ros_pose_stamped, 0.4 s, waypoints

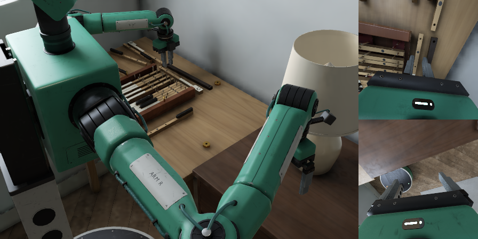R 416 -479 1058, 0 0 -100, 0 -100 0, 110. L 589 484 840, 0 0 -100, 98 17 0, 23. Base. Camera -146 -1037 1824, 36 71 -61, 87 -49 -5
right_pose: {position: {x: 0.4162, y: -0.4789, z: 1.0582}, orientation: {x: -1.000, y: 0.000, z: 0.001, w: 0.000}}
right_gripper: {position: 0.1100}
left_pose: {position: {x: 0.5888, y: 0.4843, z: 0.8400}, orientation: {x: -0.643, y: -0.766, z: 0.000, w: 0.002}}
left_gripper: {position: 0.0225}
base: {forward: 0.0000, left: 0.0000, turn_left: 0.000}

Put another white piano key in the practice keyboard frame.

right_pose: {position: {x: 0.4162, y: -0.4789, z: 1.0581}, orientation: {x: -1.000, y: 0.000, z: 0.002, w: 0.001}}
left_pose: {position: {x: 0.5869, y: 0.4839, z: 0.8007}, orientation: {x: -0.643, y: -0.766, z: 0.002, w: -0.005}}
left_gripper: {position: 0.0224}
